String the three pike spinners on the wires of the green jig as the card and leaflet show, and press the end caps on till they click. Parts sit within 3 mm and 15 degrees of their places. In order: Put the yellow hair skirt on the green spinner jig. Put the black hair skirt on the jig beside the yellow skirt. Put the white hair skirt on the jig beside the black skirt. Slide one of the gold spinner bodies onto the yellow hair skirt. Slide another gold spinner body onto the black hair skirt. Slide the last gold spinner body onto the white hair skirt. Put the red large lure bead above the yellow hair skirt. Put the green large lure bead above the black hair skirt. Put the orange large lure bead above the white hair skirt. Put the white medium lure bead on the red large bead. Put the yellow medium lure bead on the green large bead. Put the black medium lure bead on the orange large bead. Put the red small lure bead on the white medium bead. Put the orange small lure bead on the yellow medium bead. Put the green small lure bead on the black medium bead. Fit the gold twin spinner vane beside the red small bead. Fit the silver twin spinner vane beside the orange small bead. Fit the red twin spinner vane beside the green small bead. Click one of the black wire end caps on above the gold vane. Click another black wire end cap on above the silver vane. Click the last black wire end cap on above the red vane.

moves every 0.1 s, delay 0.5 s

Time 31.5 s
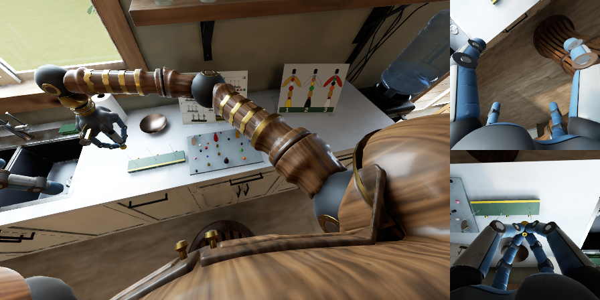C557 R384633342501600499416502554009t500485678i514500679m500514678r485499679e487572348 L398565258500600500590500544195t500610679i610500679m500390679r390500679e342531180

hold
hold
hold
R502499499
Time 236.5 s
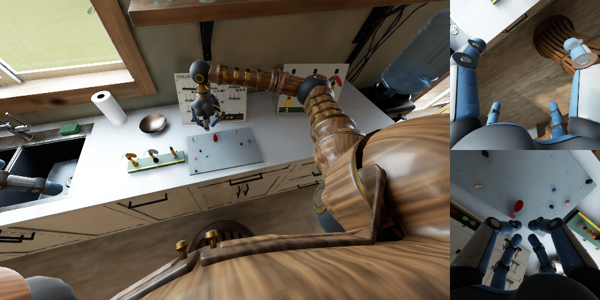C557 R481650386500600500400500490027t500477679i523500679m500523679r477500679e584585365 L397565258500600500590500544195t500610679i610500679m500390679r390500679e341532179

R501500499
hold
hold
hold
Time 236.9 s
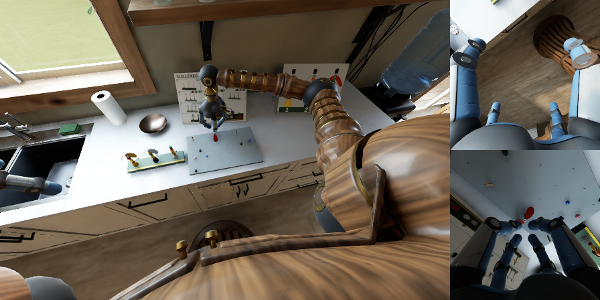C557 R486656389500600500402500480027t500477679i523500679m500523679r477500679e587588364 L397565258500600500590500544195t500610679i610500679m500390679r390500679e341532179

R501509499
R501519499
R502525499
R502525499e497510498
R501521499500500500500
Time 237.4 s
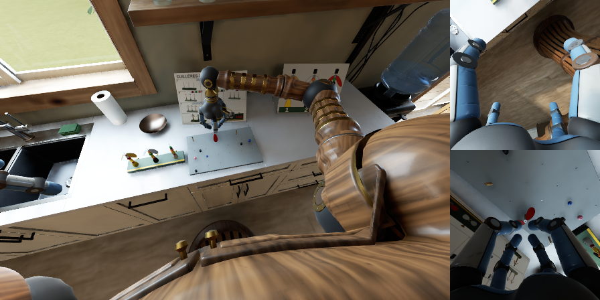C557 R486657389500600500402500480027t500477679i523500679m500523679r477500679e587588364 L397565258500600500590500544195t500610679i610500679m500390679r390500679e341532179

R501514499
R501507499
R502502499
hold
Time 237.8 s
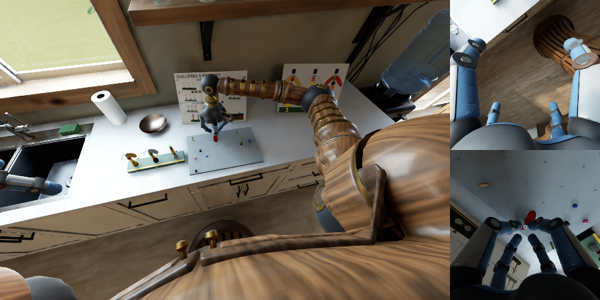C557 R486668389500600500402500480027t500477679i523500679m500523679r477500679e587593362 L397565258500600500590500544195t500610679i610500679m500390679r390500679e341532179

hold
hold
Rt500504500m500497500
hold
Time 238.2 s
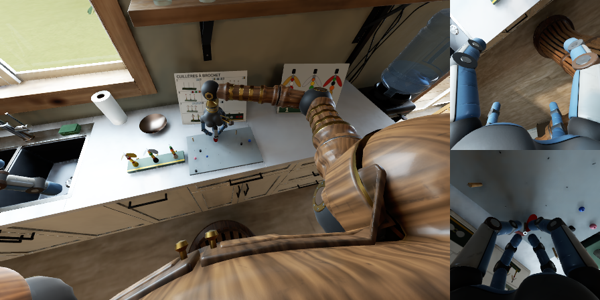C557 R486671389500600500402500480027t500477679i523500679m500523679r477500679e586595362 L397565258500600500590500544195t500610679i610500679m500390679r390500679e341532179

Rt500504500m500497500
Rt500504500m500497500
Rt500504500m500497500
Rt500504500m500497500
Rt500504500m500497500
Rt500504500m500497500
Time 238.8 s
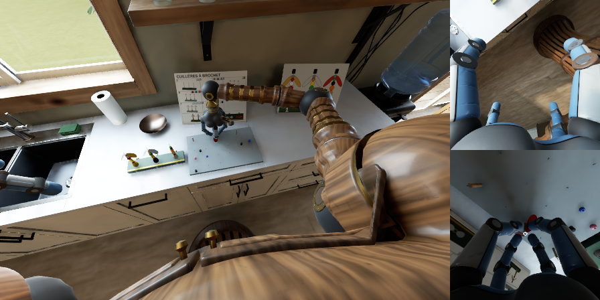C557 R486671389500600500402500480021t500481679i523500679m500521679r477500679e587595362 L397565258500600500590500544195t500610679i610500679m500390679r390500679e341532179

Rm500497500
Rt500501500m500497500
Rm500497500
Rm500497500
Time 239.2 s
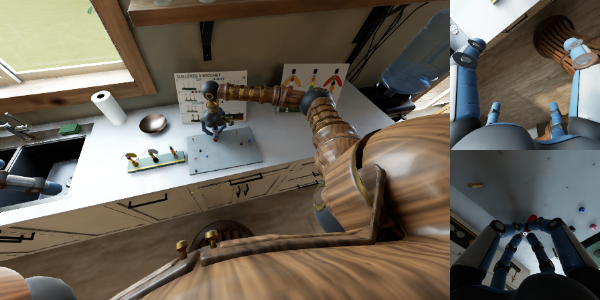C557 R486671389500600500402500480014t500485679i523500679m500518679r477500679e586595362 L397565258500600500590500544195t500610679i610500679m500390679r390500679e341532179

Rm500497500
R501499500
R501495500t500501499m500497499
R501492499t500502499
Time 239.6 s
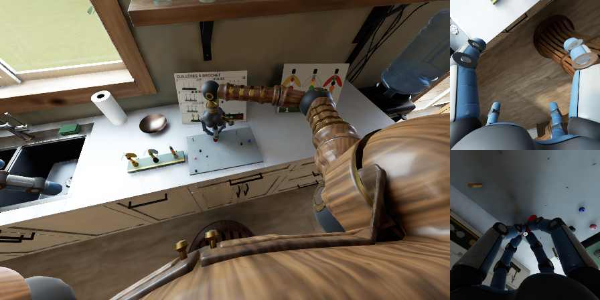C557 R486671389500600500402500480008t500487679i523500679m500515679r477500679e587595362 L397565258500600500590500544195t500610679i610500679m500390679r390500679e341532179

R501491499m500497499
R501489499t500503499
R501483499
R501478499500501500500
R498474497500504500500e496486505
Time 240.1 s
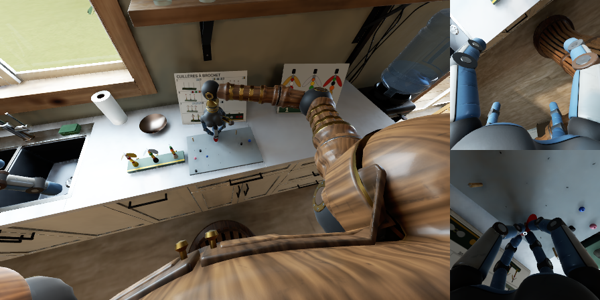C557 R486670389500600500402500480007t500487679i523500679m500513680r477500679e587594362 L397565258500600500590500544195t500610679i610500679m500390679r390500679e341532179

R494473494500507500500
R488476490500512500500
R484480488500516500500
R482484487499517500500
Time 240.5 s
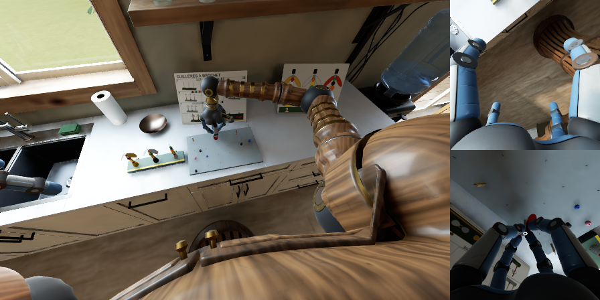C557 R486664389500600500402500480006t500488679i523500679m500514680r477500679e587591363 L397565258500600500590500544195t500610679i610500679m500390679r390500679e341532179

R480485486499517500500
R481486485500518500500e478494506
R480485485500518500500
R481485485500517500500
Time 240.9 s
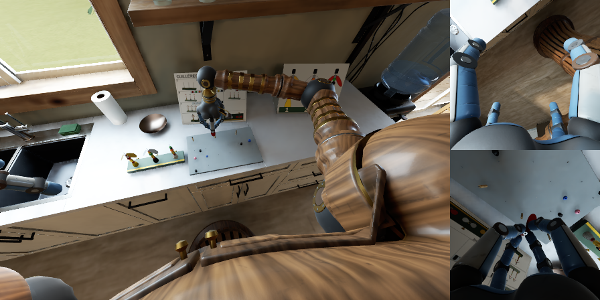C557 R481653386500600501400500495006t500488679i523500679m500514680r477500679e583587365 L397565258500600500590500544195t500610679i610500679m500390679r390500679e341532179

R481486486500517500500
R480486486500517501500
R481486485500517500500
R481486485500517500500
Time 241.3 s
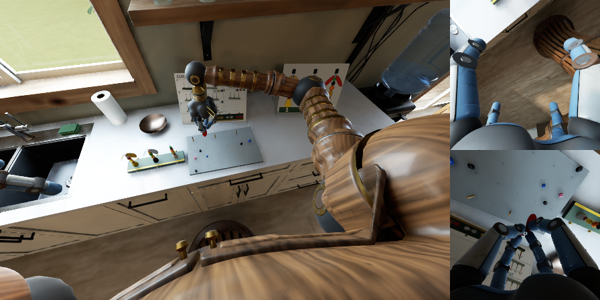C557 R472647380500600500403500522006t500488679i523500679m500514680r477500679e574585367 L397565258500600500590500544195t500610679i610500679m500390679r390500679e341532179

R480487485500517500500e479485504
R480487485500517500500e480475505
R480487485500518501500e478482503
R479489484500518501500e477492501
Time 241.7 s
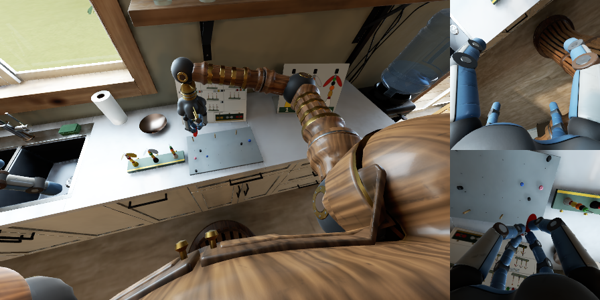C557 R463641374500600500412500548006t500488679i523500679m500514680r477500679e565584369 L398565258500600500590500544195t500610679i610500679m500390679r390500679e341532179

R479490484500517501500e475496500
R479492484500517500500e474499499
R479494484500517500500e473500498
R478499484500517501500e474501497
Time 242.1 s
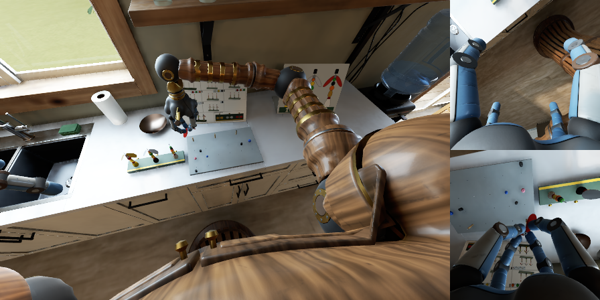C557 R452635367501600500431500572006t500488679i523500679m500514680r477500679e555577371 L398565258500600500590500544195t500610679i610500679m500390679r390500679e341532179

R479504484500517501500e477502497
R483512486500515501500
R487518490500513501500
R493519494500508501500
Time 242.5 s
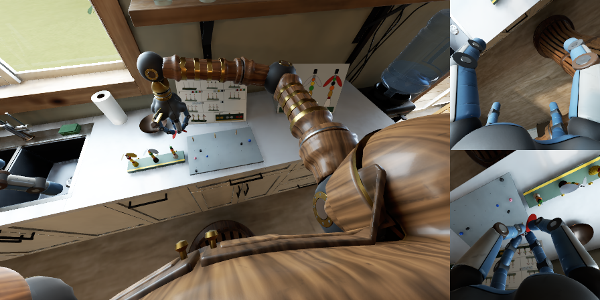C557 R442631360501600500453500588006t500488679i523500679m500514680r477500679e544575370 L398565258500600500590500544195t500610679i610500679m500390679r390500679e341532179

R498517497
R501513498
R501508499
R501503499
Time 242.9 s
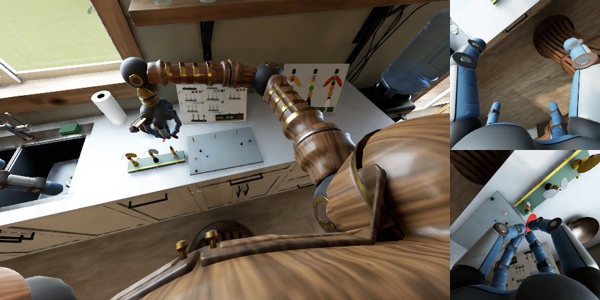C557 R434635355501600500472500596006t500488679i523500679m500514680r477500679e536578369 L398565258500600500590500544195t500610679i610500679m500390679r390500679e342532179

hold
R502500499
hold
hold
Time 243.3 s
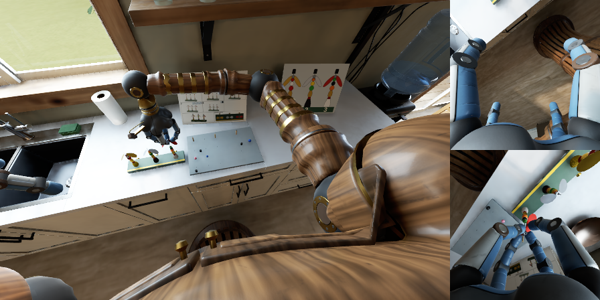C557 R433642354500600500477500597006t500488679i523500679m500514680r477500679e536582368 L398565258500600500590500544195t500610679i610500679m500390679r390500679e341532179

hold
R501502499
R501506498
R502508498
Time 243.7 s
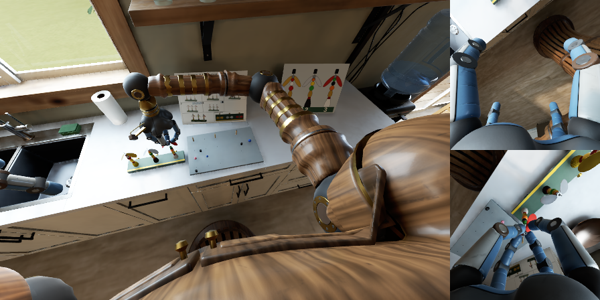C557 R433643354500600500477500597006t500488679i523500679m500514680r477500679e536583368 L398565258500600500590500544195t500610679i610500679m500390679r390500679e342532179

R502508499
R502508500e498502499
R501509500e498502499
R501510499e498504499
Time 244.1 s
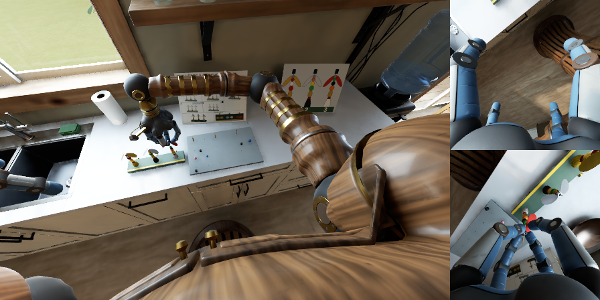C557 R433644353500600500477500597006t500488679i523500679m500514680r477500679e536584368 L398565258500600500590500544195t500610679i610500679m500390679r390500679e341532179

R502510499
R502506499
hold
hold
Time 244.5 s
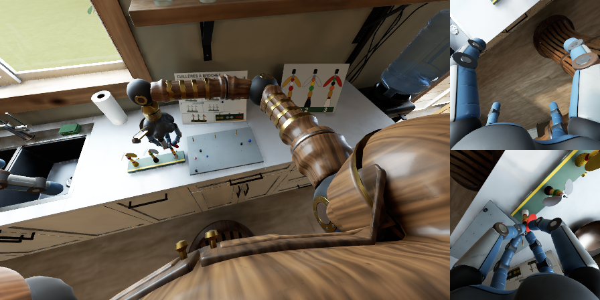C557 R433649353500600500477500597006t500488679i523500679m500513680r477500679e536585368 L398565258500600500590500544195t500610679i610500679m500390679r390500679e341532179

hold
hold
Rt500496500m500503500
hold
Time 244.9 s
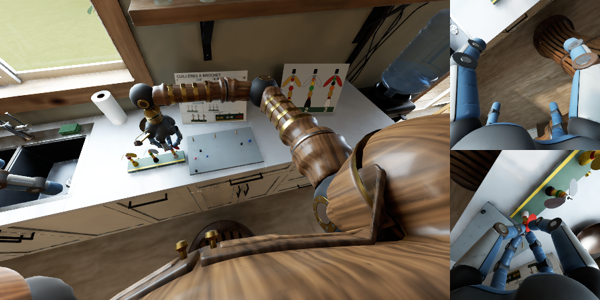C557 R433652353500600500477500597006t500488679i523500679m500514680r477500679e536587367 L398565258500600500590500544195t500610679i610500679m500390679r390500679e341532179

Rt500496500
Rt500496500m500503500
Rt500496500m500503500
Rt500496500m500503500
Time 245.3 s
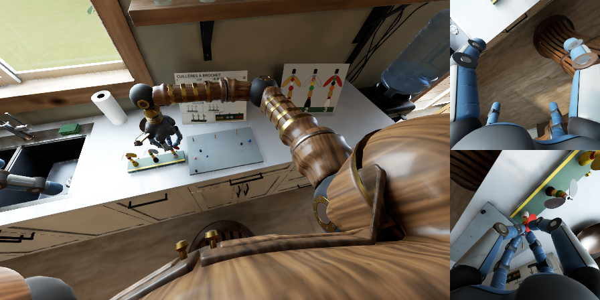C557 R433652353500600500477500597009t500486679i523500679m500514680r477500679e536587367 L398565258500600500590500544195t500610679i610500679m500390679r390500679e341532179

Rt500496500m500503500
Rt500496500m500503500
Rt500496499m500503500
Rt500496500m500503500
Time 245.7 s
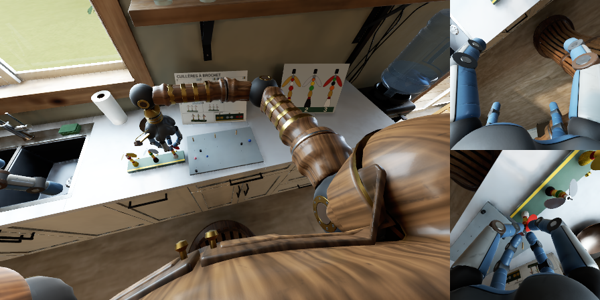C557 R433651353500600500477500597016t500482679i523500679m500517680r477500679e536587367 L398565258500600500590500544195t500610679i610500679m500390679r390500679e341532179

Rt500496500m500503500
Rm500503500
R501498500t500502500m500501499
R501489500
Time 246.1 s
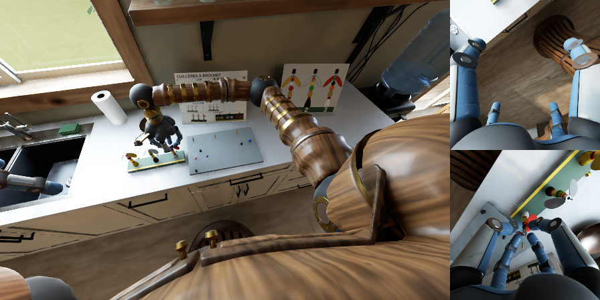C557 R433651353500600500477500597024t500477679i523500679m500520680r477500679e536587367 L398565258500600500590500544195t500610679i610500679m500390679r390500679e341532179

R502480499
R507476495500497500500
R513477491500494500500
R523487485500489500500e513493503
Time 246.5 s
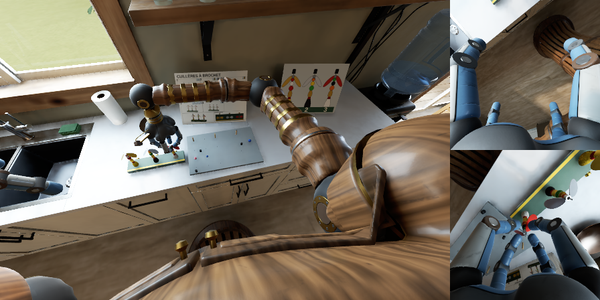C557 R433651353500600500477500597029t500475679i523500679m500523679r477500679e536587367 L398565258500600500590500544195t500610679i610500679m500390679r390500679e341532179

R530501480500485499500e522500503
R533512478500483499500e523508501
R533518478499483500500e526511500
R532521478499483500500
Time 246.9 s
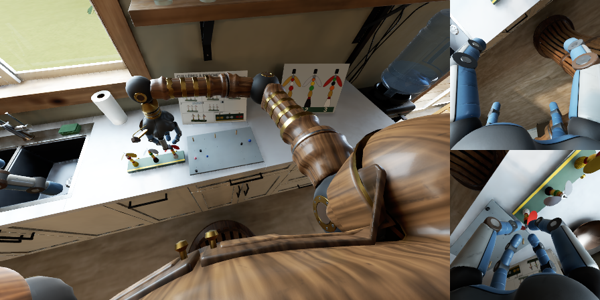C557 R435642352500600500472500596027t500476679i523500679m500523679r477500679e538583368 L398565258500600500590500544195t500610679i610500679m500390679r390500679e342532179

R531521479500483499500
R526520482500485499500
R522519485499487499500
R516518489499490500500
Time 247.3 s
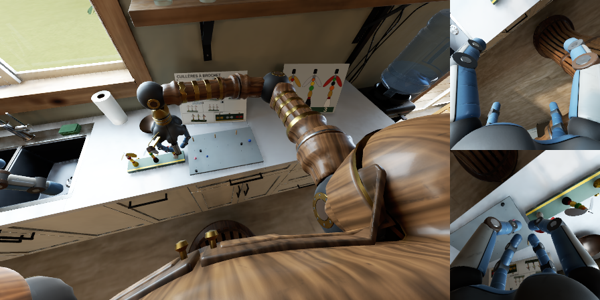C557 R449646343499600500450499586027t500476679i523500679m500523679r477500679e549585369 L398565258500600500590500544195t500610679i610500679m500390679r390500679e341532179

R511515493500494500500
R507512496500497500500
R504508498
R502504499
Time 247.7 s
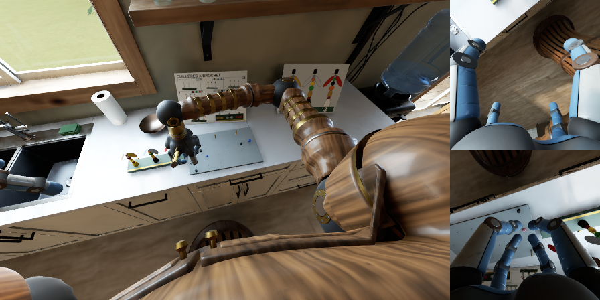C557 R460656335500600500430500572027t500476679i523500679m500523679r477500679e558590368 L398565258500600500590500544195t500610679i610500679m500390679r390500679e341532179

hold
hold
hold
hold
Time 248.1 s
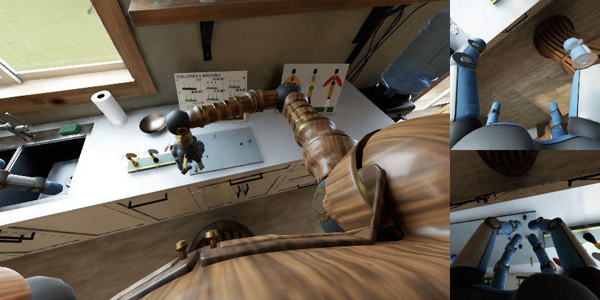C557 R463661333500600500426500567027t500476679i523500679m500523679r477500679e561593367 L398565258500600500590500544195t500610679i610500679m500390679r390500679e341532179

R501507499t500502500i499500500m500499500r501500500e498500500
R501515499t500506497i491500495m500490495r509500496
R501522500t500502500i498500500m500498500r502500500
R501526499t500503499i495500498m500494498r505500498
R502525499500500500500t500510495i485500492m500485492r514500492
R502519499t500499500i500501500m500499500r500500501
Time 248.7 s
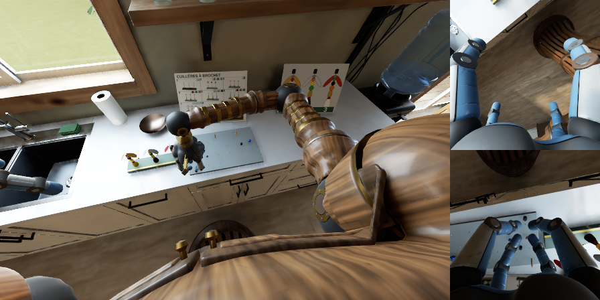C557 R463662333500600500426500568027t500477679i523500679m500523679r477500679e561594367 L398565258500600500590500544195t500610679i610500679m500390679r390500679e341532179

R501515499t500506497i491500496m500491495r509500496e499505498
R501511499t500495504i508501505m500509505r493501505
R501505499t500501500i499500500m500498500r502501499
Rt500499501i501500501m500500501r499501501
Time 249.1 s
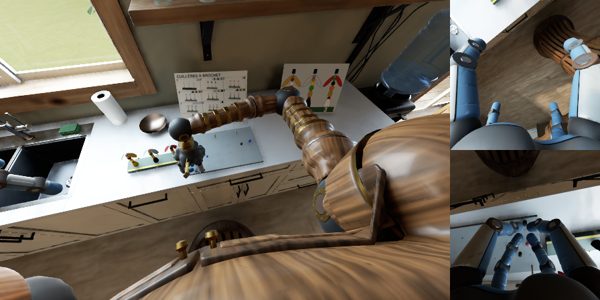C557 R463672333500600500426500568017t500481678i518500677m500517677r482500677e562599365 L398565258500600500590500544195t500610679i610500679m500390679r390500679e341532179

Rt500497501i504500502m500505502r495500502
Rt500497502i506500503m500507503r494500503
Rt500497502i506500503m500507503r494500503
Ri503500501m500503501r498500501
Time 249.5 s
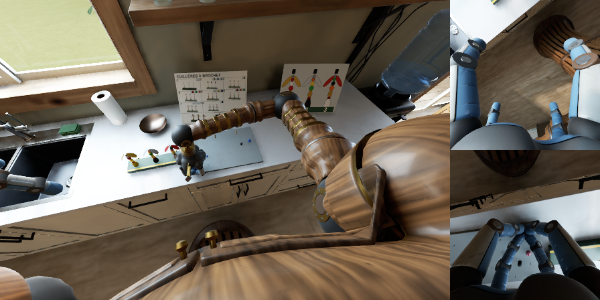C557 R463678333500600500426500568011t500484677i514500676m500514676r486500676e562601365 L398565258500600500590500544195t500610679i610500679m500390679r390500679e341532179

Ri501500501
hold
hold
hold
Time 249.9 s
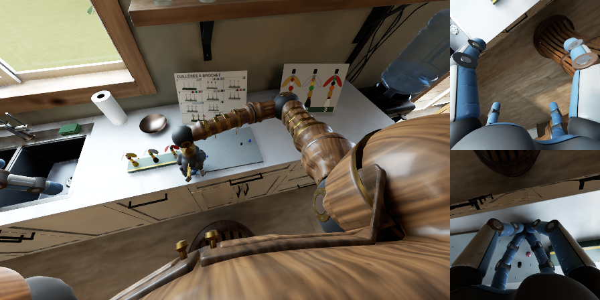C557 R463679333500600500426500568018t500481678i519500678m500518678r481500678e562601365 L398565258500600500590500544195t500610679i610500679m500390679r390500679e341532179

Rt500506500i495500500m500495500r505500500
hold
Rt500506500i495500500m500495500r505500500
Rt500500499i494500500m500495500r505500500
R501501501i494500500m500495500r505500500
Ri499500500m500495500r501500500
Rt500506498i492501496m500493496r508500496
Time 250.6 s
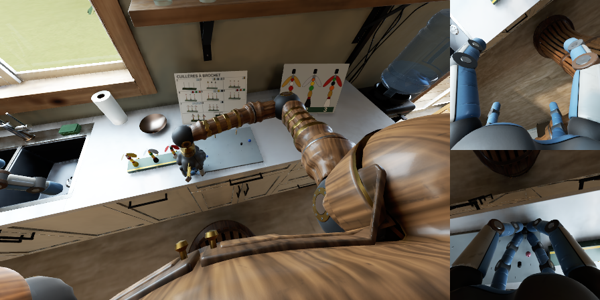C557 R463679333500600500426500568014t500483680i517500679m500517679r483500679e562601365 L398565258500600500590500544195t500610679i610500679m500390679r390500679e341532179

Rt500515492i478501486m500480487r521500486
Rt500524485i466501475m500469475r533500475
Rt500525483i463501471m500465472r536500472
R501498499m500466474
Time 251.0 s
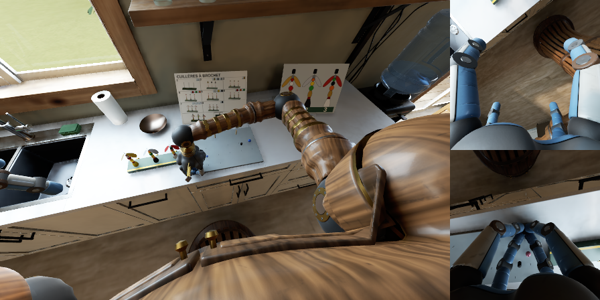C557 R463678333500600500426500568010t500483679i514499680m500513680r485500680e562601365 L398565258500600500590500544195t500610679i610500679m500390679r390500679e341532180

R501493499i465500473m500467475
R501486499
R502481499m499468475
R499476500
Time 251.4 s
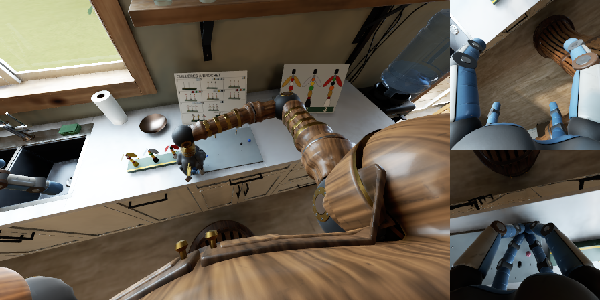C557 R463679333500600500426500568005t500486678i512499679m500511678r487500678e562601365 L398565258500600500590500544195t500610679i610500679m500390679r390500679e341532179

R494469500e490483506
R483468501
R471473503
R461478504
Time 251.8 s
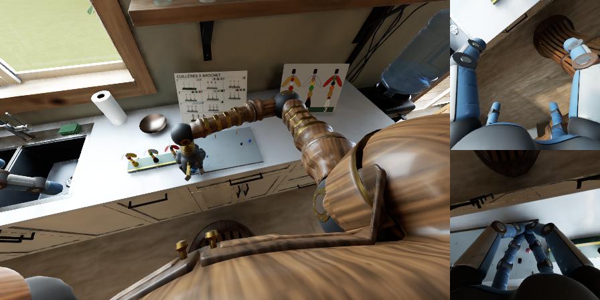C557 R463673333500600500426500568005t500486678i512500678m500511678r487500678e562599365 L398565258500600500590500544195t500610679i610500679m500390679r390500679e341532179

R456480504e456486501
R455481504e456485499
R455480504e456486496
R455480504e457487494
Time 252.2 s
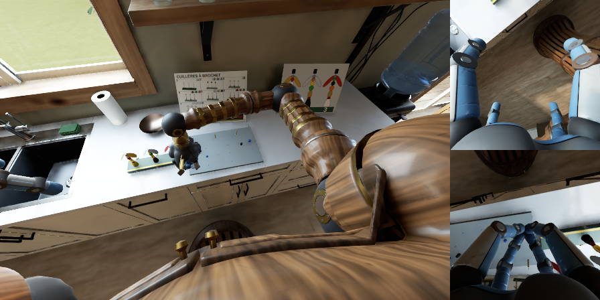C557 R455661334500600500426500568005t500486678i512500678m500511678r487500678e553592368 L397565258500600500590500544195t500610679i610500679m500390679r390500679e341532179

R455482504e457487492
R455482504e457486490
R454482505e456487487
R454483505e458487485
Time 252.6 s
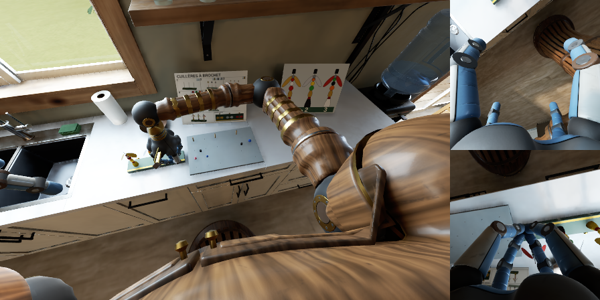C557 R435652336501600500426501568005t500486678i512500678m500511678r487500678e534586367 L398565258500600500590500544195t500610679i610500679m500390679r390500679e342532179

R455484504e459488483
R458486504t500525483m499469476e461488482
R462489504e463489481
R466493504e468493481
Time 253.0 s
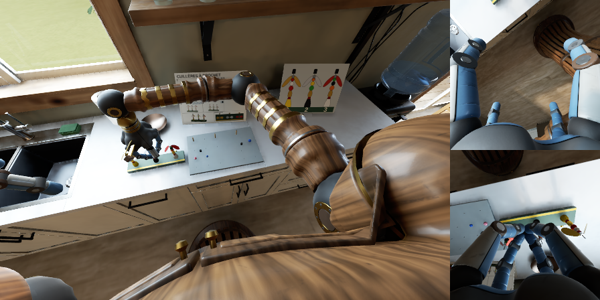C557 R414644338501600499426501568005t500486678i512500678m500511678r487500678e514580363 L398565258500600500590500544195t500610679i610500679m500390679r390500679e342531179

R471497503e473496482
R478502503e479497485
R485507502
R492510502
